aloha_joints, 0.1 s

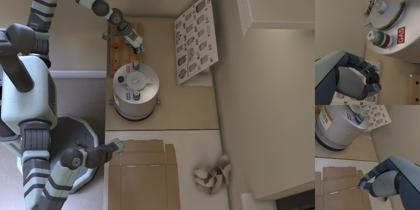R joints 159 78 68 133 78 -26 -60, 360 -264 1048, 0 0 -100, 83 56 0, 0, tips 13 37 104, 14 46 105, 5 37 57, -8 35 50. L joints 157 43 33 114 36 -16 -67, 501 214 1020, 14 17 -98, -72 69 2, 20, tips 13 -22 104, 20 -55 106, 5 -56 105, -8 -36 47. Torso joints 652. Base. Camera 372 -599 2264, 14 38 -91, 99 -14 9
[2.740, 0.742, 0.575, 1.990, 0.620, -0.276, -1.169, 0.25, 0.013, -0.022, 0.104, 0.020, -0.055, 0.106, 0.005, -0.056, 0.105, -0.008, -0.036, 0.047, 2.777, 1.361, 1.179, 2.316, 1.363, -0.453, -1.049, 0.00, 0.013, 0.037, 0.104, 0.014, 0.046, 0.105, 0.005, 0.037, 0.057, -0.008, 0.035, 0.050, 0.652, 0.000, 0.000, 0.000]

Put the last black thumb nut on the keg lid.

[2.713, 0.581, 0.668, 1.923, 0.649, -0.289, -0.969, 0.07, 0.015, -0.036, 0.100, 0.019, -0.047, 0.104, 0.005, -0.050, 0.103, -0.008, -0.036, 0.047, 2.777, 1.362, 1.179, 2.316, 1.363, -0.454, -1.049, 0.01, 0.013, 0.039, 0.103, 0.014, 0.044, 0.104, 0.005, 0.037, 0.057, -0.008, 0.035, 0.050, 0.652, 0.000, 0.000, 0.000]
